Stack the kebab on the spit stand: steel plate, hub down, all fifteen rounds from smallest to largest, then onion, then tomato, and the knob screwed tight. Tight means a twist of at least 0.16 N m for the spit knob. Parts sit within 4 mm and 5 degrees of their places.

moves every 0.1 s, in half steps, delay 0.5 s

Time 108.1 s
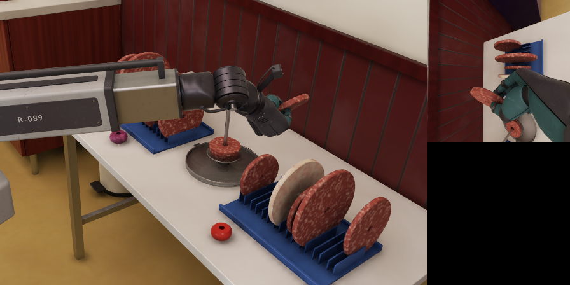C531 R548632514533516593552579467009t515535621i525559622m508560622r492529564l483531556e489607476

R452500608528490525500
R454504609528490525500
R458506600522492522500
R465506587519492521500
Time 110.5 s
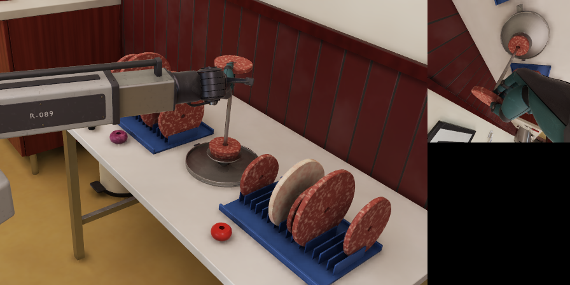C531 R520636576520472594502596528010t516534621i524559622m506559622r492529564l483531556e483623511

R500600500
R500600500
R500598500495500502500
R502598501490500502500
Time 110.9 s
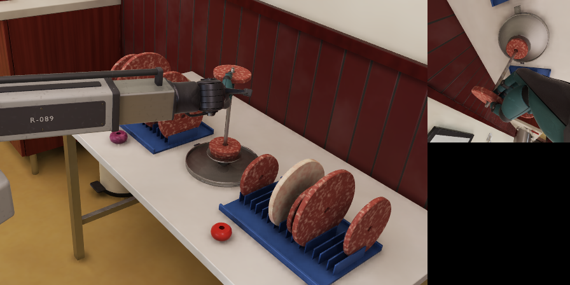C531 R520645576520472594502596528010t516534621i524559622m506559622r492529564l483531556e483630511

R499586502483500503500
R500572500479500505500
R500552500482500504500
R500536500489500504500
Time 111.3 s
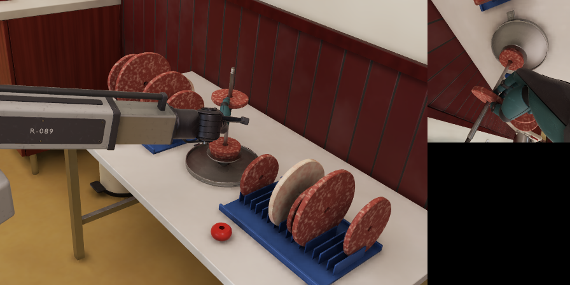C531 R520663575520472594502596528010t516534621i524559622m506559622r492529564l483531556e483647511

R499518502
hold
Rt503523490i496485495m499486493
hold
